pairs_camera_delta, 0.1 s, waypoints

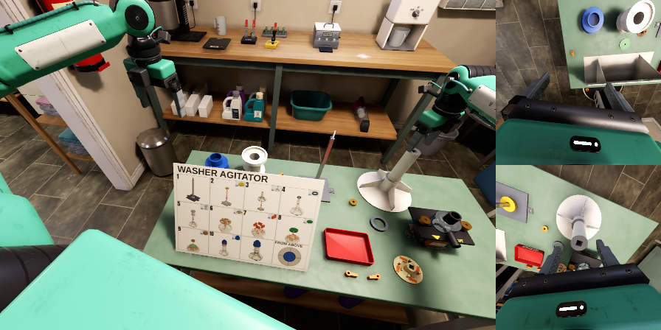R 546 -66 675, 0 68 73, 93 -27 25, 70. L -228 -155 568, 0 69 73, 92 29 -27, 110. Base. Camera 701, 0 -68 -73

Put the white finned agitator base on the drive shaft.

R: position x=+1 y=+8 z=+12 rotation rx=+0.3 ry=+0.2 rz=+0.2 | L: position x=+0 y=+0 z=+1 rotation rx=+0.1 ry=-0.1 rz=+0.1 | base forward=+0 left=+0 turn_left=+0.0
